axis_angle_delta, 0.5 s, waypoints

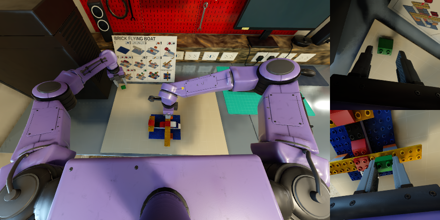R 385 -26 96, 0 -1 -100, 100 -8 0, 30. L 647 298 61, 0 0 -100, 31 -95 0, 48. Base. Head -1 63. Camera 114 -1 683, 45 -1 -89, -2 -100 0

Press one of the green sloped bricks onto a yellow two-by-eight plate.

right position: -0.2 0.1 -0.3; rotation: 0.09 -0.17 0.98 0.9; gripper: 0.0
left position: 0.4 0.2 0.0; rotation: 0.57 -0.66 0.49 0.6
head: 0.0 -0.1
